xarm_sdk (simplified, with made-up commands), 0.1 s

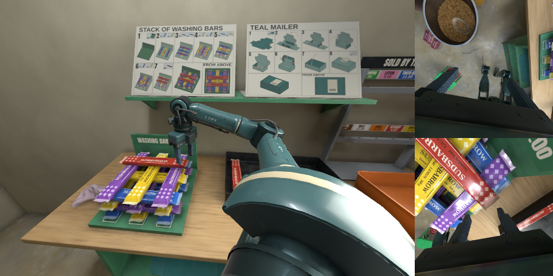R 428 -410 190, 2 0 -100, 1 -100 0, 59. L 423 228 361, 0 0 -100, 0 -100 0, 110. Base. Head -55 26. Camera 82 -75 507, 52 -74 -44, -82 -57 0
right.set_servo_cartesian([428.2, -410.2, 189.8, 179.9, -0.9, 0.5])
right.set_gripper_position(452)
left.set_servo_cartesian([423.1, 228.3, 360.7, 179.9, 0.0, 0.0])
left.set_gripper_position(850)
base.move(0.0, 0.0, 0.0)
head.move(-55.0, 26.0)

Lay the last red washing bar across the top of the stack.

right.set_servo_cartesian([393.7, -430.6, 184.8, 179.9, -0.9, -9.5])
left.set_servo_cartesian([423.1, 228.3, 360.7, 180.0, 0.0, 0.0])
